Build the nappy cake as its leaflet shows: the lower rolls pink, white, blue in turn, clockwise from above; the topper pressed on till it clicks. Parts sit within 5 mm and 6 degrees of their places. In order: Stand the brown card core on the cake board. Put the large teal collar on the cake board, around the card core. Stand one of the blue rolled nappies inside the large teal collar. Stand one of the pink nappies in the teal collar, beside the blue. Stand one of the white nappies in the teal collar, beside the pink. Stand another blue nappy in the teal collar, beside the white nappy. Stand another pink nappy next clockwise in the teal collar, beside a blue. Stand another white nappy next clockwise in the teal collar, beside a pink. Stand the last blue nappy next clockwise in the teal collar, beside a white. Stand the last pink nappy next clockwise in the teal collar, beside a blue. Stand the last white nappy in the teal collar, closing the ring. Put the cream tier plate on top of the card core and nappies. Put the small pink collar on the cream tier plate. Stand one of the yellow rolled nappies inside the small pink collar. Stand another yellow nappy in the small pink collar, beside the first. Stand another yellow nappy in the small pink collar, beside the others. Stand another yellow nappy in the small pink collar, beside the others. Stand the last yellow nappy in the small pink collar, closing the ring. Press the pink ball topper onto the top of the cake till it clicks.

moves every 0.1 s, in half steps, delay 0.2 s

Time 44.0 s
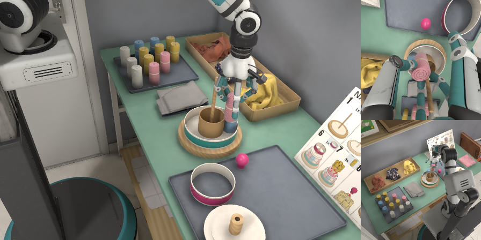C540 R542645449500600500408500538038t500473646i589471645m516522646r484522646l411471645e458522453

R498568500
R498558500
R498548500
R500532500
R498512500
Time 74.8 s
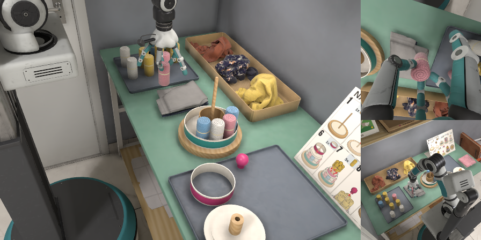C540 R485655515500600501532499595039t500472645i591471645m516522645r484522646l406469643e436509485

R539466407500524498500
R539466409498524500500
R541466408498524500500
R541468408498524500500
R539468409500524500500
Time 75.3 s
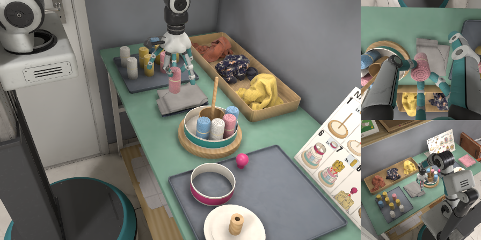C540 R496646490500600501553500585038t500473645i589471645m516522645r484522646l410471645e436505471

R539468409500524498500
R539470409498524498500
R537478411498524500500
R535488418498522500500
R525504440498516500500
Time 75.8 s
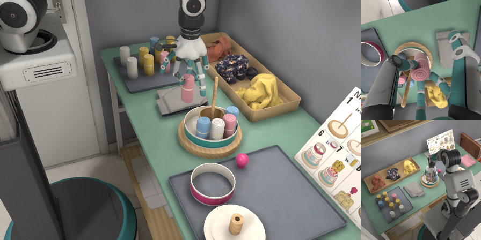C540 R507638465500600501571500571038t500473645i589471645m516522645r484522646l411471645e436503460

R514516467500510500500
R506514487
R499504496m499497499r503497499
R498498498498500498500
hold
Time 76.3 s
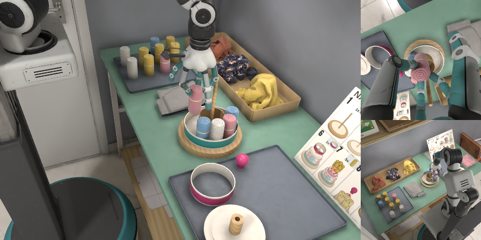C540 R513640454499600501578500563038t500473645i589471645m516522645r484522645l411471645e440506455

hold
R498520500
R500546500
R500564500
R500570500
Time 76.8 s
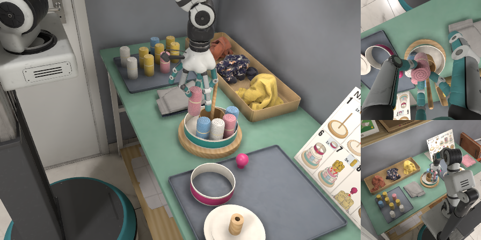C540 R512644454500600500578500563038t500473645i589471645m516521645r485522646l411471645e441507455

R498570500
R496564499
R498554498
R498542498
R498522498m497498500
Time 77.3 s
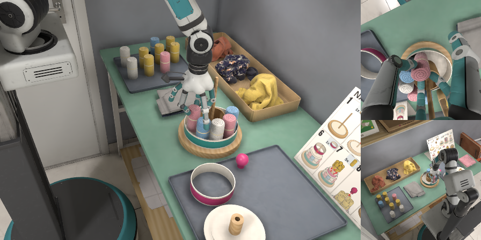C540 R513662454499600500578501563038t500473645i589471645m516521645r485522646l411471645e452516455

hold
hold
Rt500504499m497497499r502496499
Rt500503499m498498499r502497499
R500500498t500501500m499499500r501499500
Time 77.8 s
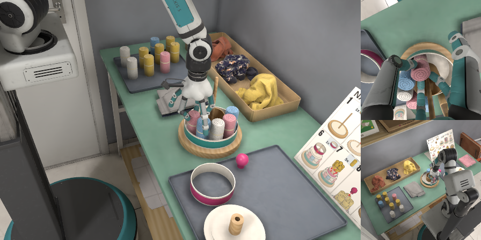C540 R513666454500600500578500563038t500473645i589471645m516522646r485522646l411471645e456519455

Rt500499500m501500500r500501500
R498500500m501501500
Rt500499500r499501500
Rt500499500m501502500r499501500
Rt500497500m502503500r498503500
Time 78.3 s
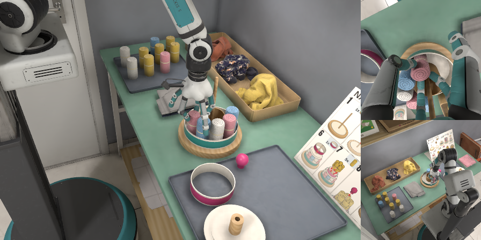C540 R513667454500600500578500563040t500472646i589471645m516522646r484523646l411471645e456519455

Rt500492500i508498496m505507500r496506500l492498496
R498496498t500491500i513496493m505507500r495507500l487496492
R498476498i513496492l487496492
R494456499t500498501i513496491l487496491
R467454498t500500501i511496492l489496492
R442466505500502500500l491497492
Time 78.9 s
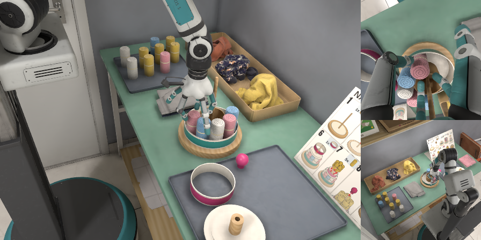C540 R513664454500600500578500563058t500462646i601467638m522530646r479530646l399467638e455518455

R434482536500504500500i506498495m500501500l494498495
R436494570500504500500
R442500587500504502500l496499497
R447500590502504502500l498499498
R447498590502504500500
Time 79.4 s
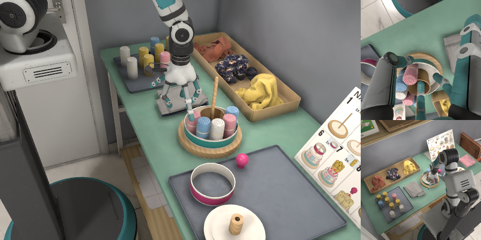C540 R498658464500600499579500561059t500462647i612464630m522531646r478530646l389464631e445509459

R446500588
R446500588500504500500
R447500590
R447500590502502502500
R448500588502504502500
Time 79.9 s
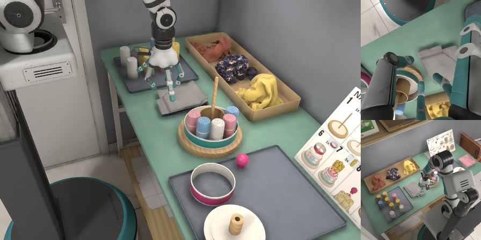C540 R484658489500600499582500558059t500463647i612464630m522531646r478530646l387463629e438506472

R448498588
R448498590502504500500
R448500590
R448500590502504502500
R448500588502504502500
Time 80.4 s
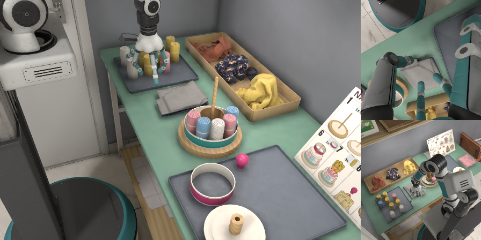C540 R470658514501600499584500555059t500463647i612464630m522531646r478530646l387463629e431506484

R448500588
R448500590502502502500
R448502590502504502500
R451510583502504502500
R456518576
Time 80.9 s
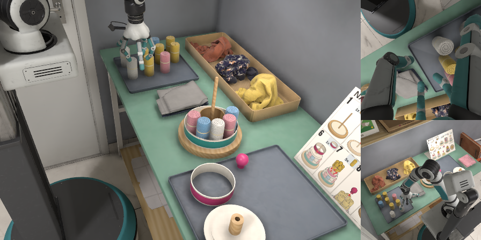C540 R456659539500600499585500552059t500463647i612464630m522531646r478530646l387463629e424508497

R468526553502502500500
R481528528
R494516509
hold
R500498498
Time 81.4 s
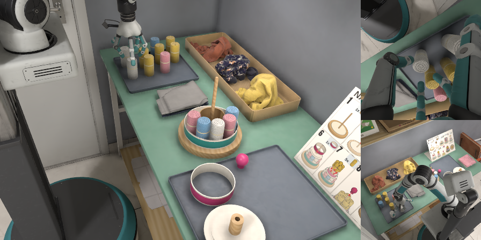C540 R447665554500600500586500551059t500463647i612464630m522531646r478530646l387463629e421514508

hold
R500502498t500502500m499499500r500499500
R500518498t500506500m497496500r503496500
R499536496t500509500m495493500r505493500
R499536496t500505500m494491500r506491500
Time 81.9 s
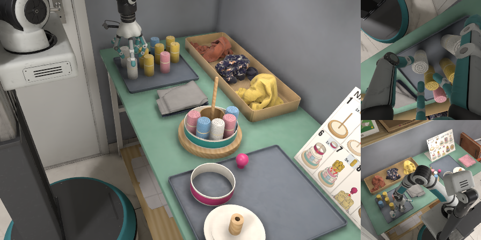C540 R447666554500600500586500551058t500463647i612464630m522531646r478530646l387463629e421515509

R499524496t500505500m497496500r503496500
R500510498t500504500m497496500
Rt500504498m500499499r501499499
Rt500506497i498501502m498496498r503495498l503501503
R499496496t500506497i494502505l507503506
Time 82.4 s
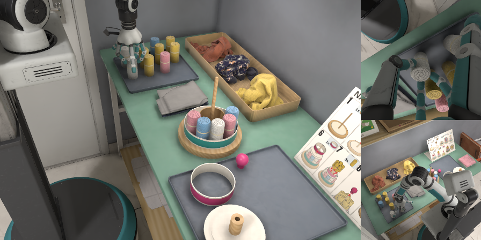C540 R447673554500600500586500551043t500471647i612464630m517524647r482524647l387463629e424520513

R502478491500502500500t500507498i492503507m497495498r504494498l507503507
R511456482t500506498m497496498r503495498l506502505
R528448458500506500500i494502505l506502505
R548450431500512500500l506502505
R559456417500516500500i496501503l506502504
R563462414500516500500
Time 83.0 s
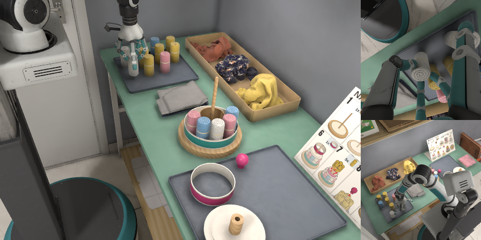C540 R450666550500600500587500549040t500472646i604467637m516523646r483523646l395466636e423514507

R564466412498514500500
R564468412498514500500r503496498l503501502
R562468410500516500500t500505498l505501503
R564468410500516498500
R564468410498516498500
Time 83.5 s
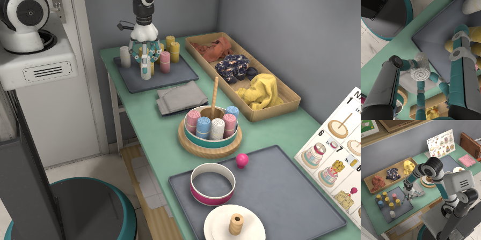C540 R467656527500600501593500536039t500473646i600468640m516522646r484523646l402468641e428506490

R564468412498514500500
R564466414498514500500
R564468412498516498500
R564468412498516498500
R564468412500514500500
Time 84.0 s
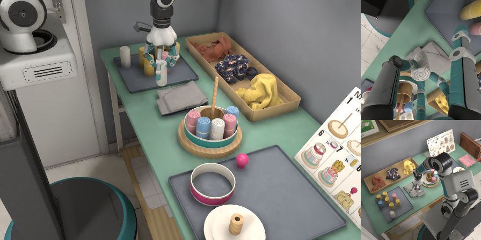C540 R484647503499600501598501522038t500474646i600468640m516522646r484522646l406469643e431503476

R564468412500514500500
R564470410498516498500
R562476412498516498500
R557486419498514498500
R543504440498510500500
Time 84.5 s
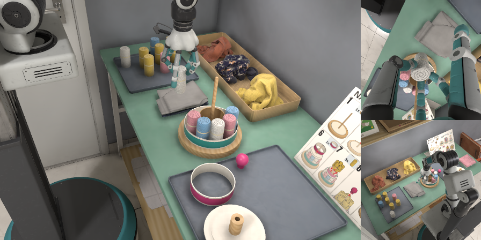C540 R502639479500600501600500507038t500474646i600468640m516522645r484522646l406469643e434502465

R526518464500506500500
R509516484
hold
R498498498498500498500
hold
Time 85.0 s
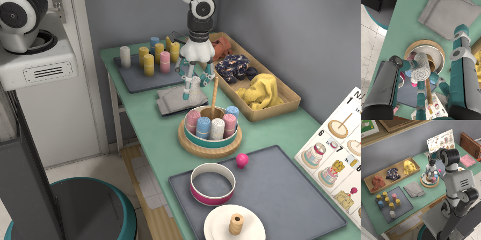C540 R512640466499600501600501499038t500474646i600468640m516522645r484522646l406469643e440506460

hold
R500520500
R500544502
R498564500
R498570500
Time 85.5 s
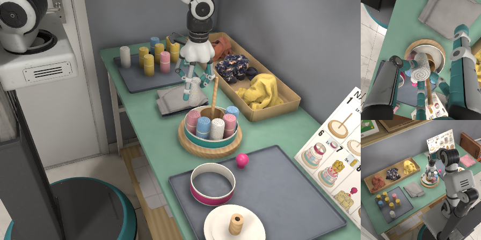C540 R512642466500600500600500499038t500474646i600468640m516522645r484522646l406469643e441507460

R498570498
R498564498
R497554496
R498540498
R498522498
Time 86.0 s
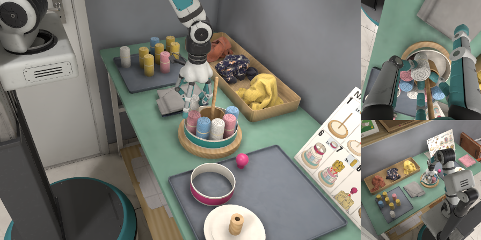C540 R512660466499600500600501499038t500474646i600468640m516522645r484522646l406469643e452516461

hold
hold
hold
Rt500502499m499499500r501498499
R500500500t500499500m500499500r500499500
Rm500501500r500501500
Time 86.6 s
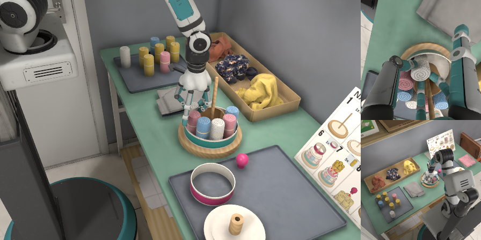C540 R512666466500600500600500499038t500474646i600468640m516522645r484522646l406469643e456519461

R498500498t500499500m501501500r499501500
Rr499502500
Rt500499500m501502500
Rt500494500i501500499m503504500r497504500l499500499
R498494500t500489500i506498495m505507500r495507500l490497494
R498474500i505498496m505506501r495506501l488496492
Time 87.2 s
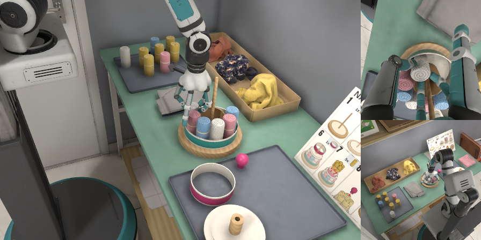C540 R512667466500600500600500499042t500471646i600468640m517524646r483524646l406469643e456519461

R491454508500502500500t500495501i512496490l489497492
R468454535500508500500l494498495
R447468563500514500500l495499496
R441484585500516500500i507498494
R445494594500518500500i507498494
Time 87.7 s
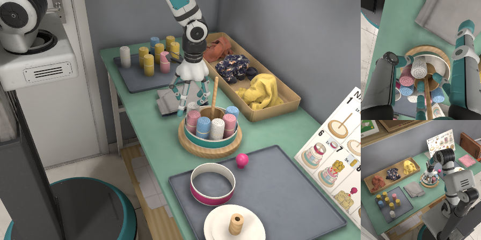C540 R508659471500600500600500495059t500462647i607465635m522530647r478530647l396466637e450514463

R455500601500518500500i504499496l496499497
R463500603502518500500l496499497
R468500606502518502500i502499498l496499497
R472498605502516502500l496498496
R472500605502516500500
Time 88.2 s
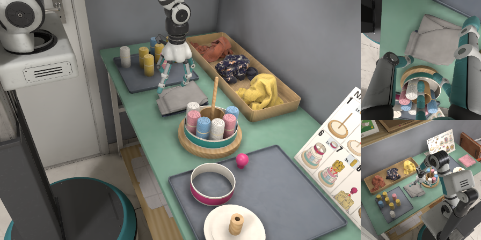C540 R496658498500600499598499478059t500462647i610465632m522530647r478530647l391465633e443510476

R472500605502518500500i502499498
R472500605502518502500
R472498607502518500500
R472500605502518500500
R472498605502516500500
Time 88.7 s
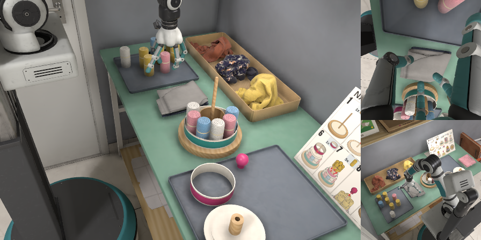C540 R488658528500600499593500462059t500462647i613463629m522530647r478530647l388463629e439513490

R474500605502516502500
R474500605502518502500
R472500605502518500500
R472498605502518500500
R472498605502518500500
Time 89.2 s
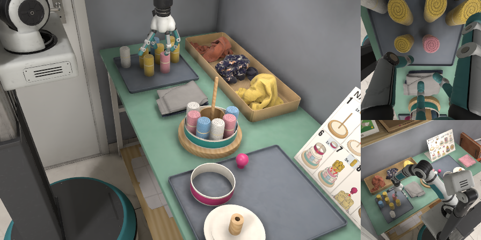C540 R481659558500600499585500447059t500462647i613463629m522530647r478530647l388463629e436520504

R472498604502518500500
R472500604502516500500
R472502605502516500500
R473508601500518500500
R476516593500516500500
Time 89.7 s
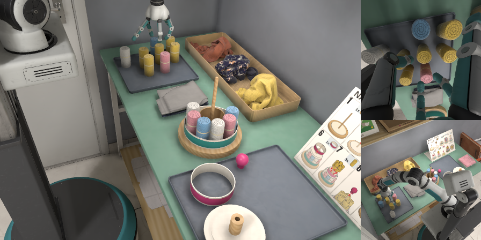C540 R474659587500600500575500434059t500462647i613463629m522530647r478530647l388463629e431531518

R482524565502510500500
R491528535504506499500
R496518511
hold
hold
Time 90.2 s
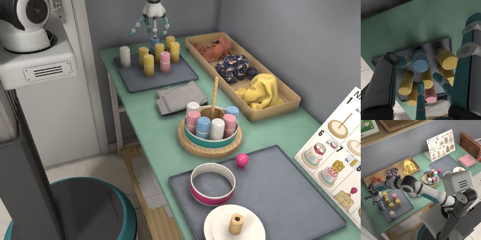C540 R469665606500600500567499426059t500462647i613463629m522530647r478530647l388463629e429546529

hold
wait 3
R501496496
hold
hold
hold
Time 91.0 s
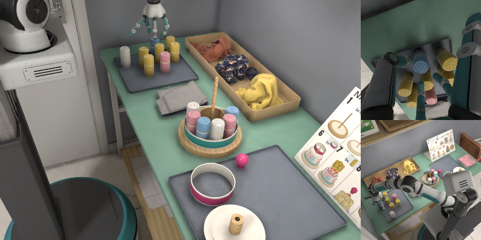C540 R469665606500600500568500426059t500462647i613463629m522530647r478530647l388463629e429547529

R500518498t500505500m498497500r502497500
R500538498t500508500m496494500r504494500
R499538496t500511500m494492500r506492500
R502522498500500500500t500506500m497496500r503496500
R499510496t500505500m497496500r503496500
Rt500503498i499500501m499499499r502498499
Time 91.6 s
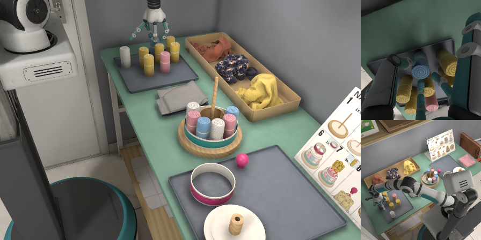C540 R469671606500600500568500426047t500469647i613463629m519526647r481526647l388463629e430551530

Rt500507497i497501503m497496498r503496498l503501503
R500496498t500507496i493503506r504495497l506502505
R500474498t500508497i493503507m496495498r504494497
R500448498i494502505l506502505
R499418496t500506498i494502505l506502505
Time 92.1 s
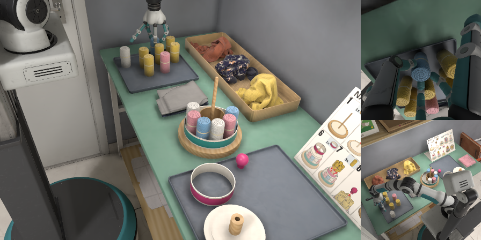C540 R469673606500600500568500426041t500472646i610464631m517523646r483524647l390464631e430552531

R499398494i494502505l506502505
R505392483i494502504r503495498l506502504
R512400467i497501502l505502504
R524432436
R533462410498498502500i497501502l504502503
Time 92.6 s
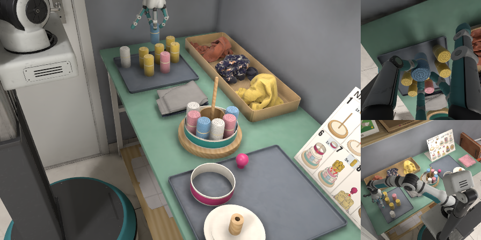C540 R470651604501600500568500426039t500473646i601467639m516522646r483523646l399467639e428538525

R538482395l501500500
R540488394500498500500
R538492395
R538490395500496500500l503501502
R538490393
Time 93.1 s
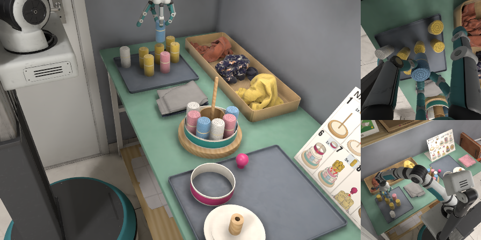C540 R479641581500600500569501427038t500474646i597469642m516522646r483522646l403468642e430522511

R538490393498498500500
R538490395498498498500
R540490394
R540492394500498500500
R538492395
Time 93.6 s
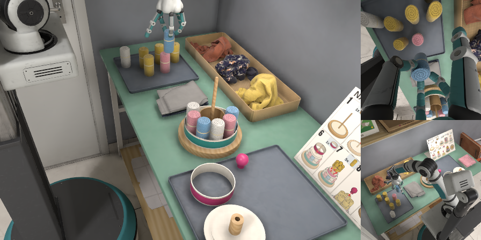C540 R489639553500600500570500429038t500474646i597469642m516522646r484522646l406469643e433513497

R538490395498498500500
R538490395498496500500
R540490394
R540492392
R538492395500498498500l499500499
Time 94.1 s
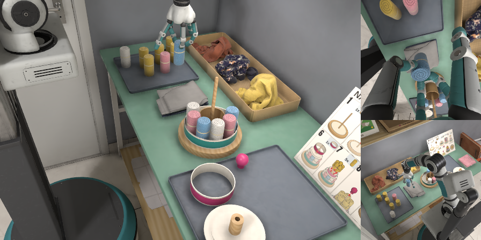C540 R500637525499600501572501431037t500474646i597469642m516522646r484522646l406469643e435508483

R538492395
R538492395498498500500
R538492395498498500500t500503499i501499499m498498499r502497499
R539500397498496498500t500504499i502499499m498497499l501500500
R534510406t500503499
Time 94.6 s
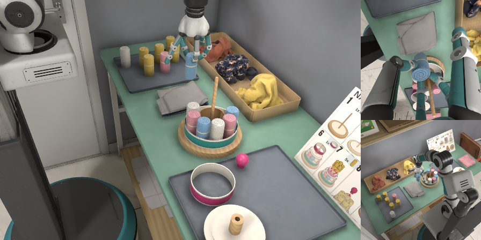C540 R511635496500600501573501432037t500474646i597469642m516522646r484522646l405469643e438506472

R523520432t500504499i501500499
R515526460500500500500t500505498i503499498m497497498r503496499l501500500
R505518483i502499498m497496498l502501501
Rt500503499i500500499m498498499r502498499l501501501
Ri501500499l499500500
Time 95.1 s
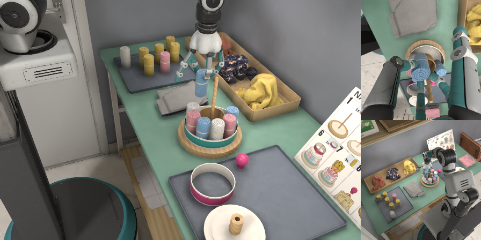C540 R519639475500600500575501433037t500474646i598468641m516522646r484522646l407469643e444509464

Ri498501501l497499499
Ri497501502l497499498
hold
hold
R498500500
hold
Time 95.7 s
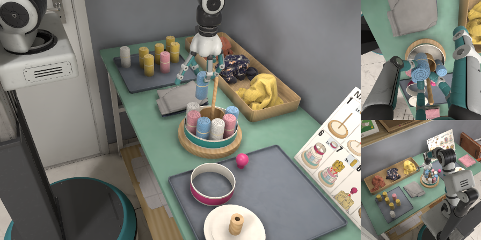C540 R519640475500600500575500433038t500474647i597469641m516522646r484522646l405469642e444509464

hold
hold
R498520500
R500544500
R500562500
R500570500
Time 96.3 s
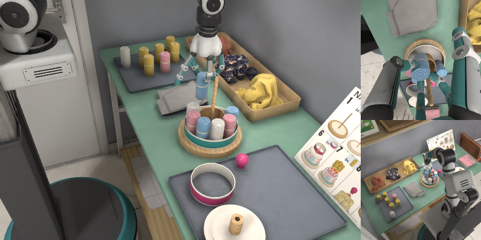C540 R519642475500600500575500433038t500474647i596469642m516522646r484522646l404469642e445510464

R498570498
R498564498t500505498m498497499r502496499
R498552498i498501501m498497498r503496498l502501501
R498540498l503501502
R498520498t500504498i498501501r502497498
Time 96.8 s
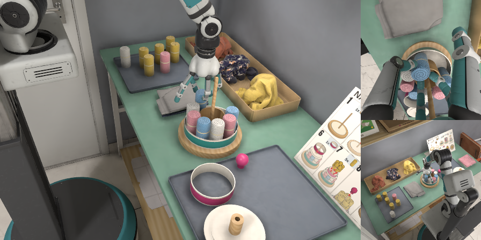C540 R519660475499600500575501433038t500474647i596469642m516522646r484522646l404469642e455519466

R498506498t500503498m498498499r502498499l500500501
Ri501500499l498499499
hold
Rt500503499m499499499r501498499
Rt500501500i500500501m500499500r500499500l501500500
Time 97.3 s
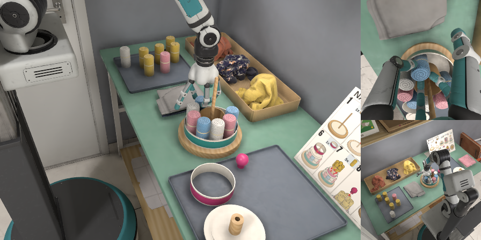C540 R519666475500600500575500433038t500474646i594470643m516522646r484522646l405469643e458522466

R498500498t500499500i499500501m501500500r499500500
Rr500501500
Rt500499500m500501500r500501500
Rt500499500m500501500r499501500
Rt500497500m502503500r498503500
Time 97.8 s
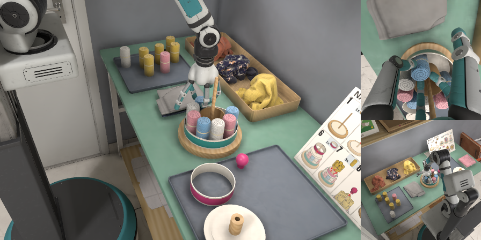C540 R519666475500600500575500433040t500473646i594470643m517522646r483523646l406469643e458523466

Rt500491500i506498496m504506500r496505500l494498497
R500494500t500491500i512496492m505508500r495507500l490497494
R498476500i513496491m504506500l487496492
R495458507i512496491l488496491
R483458536500506500500i508497493l491497492
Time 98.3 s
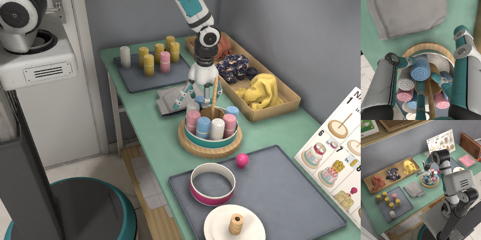C540 R519666475500600500575500433055t500464646i601467638m521529646r479529646l400467639e458522466

R473468569500510500500i506498495l494498495
R464482587500512500500
R461492593500514500500l498499498
R461498593500514500500l499500499
R461498593502514500500
